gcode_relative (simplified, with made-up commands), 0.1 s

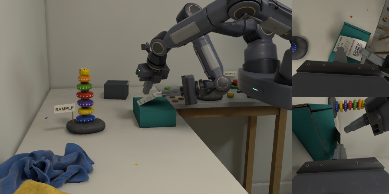R 510 -33 105, 97 -20 -17, 17 1 99, 0. L 589 -2 124, 18 -51 -84, -95 -33 0, 0. Base. Camera 773 1319 407, -13 -97 -22, -99 14 1

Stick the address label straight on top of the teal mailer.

T1 G91 G1 X-1.7 Y0.0 Z-6.1 A0.2 B0.0 C0.0 S0.3
T2 G91 G1 X2.1 Y-9.4 Z-6.8 A0.0 B0.0 C0.0 S0.4
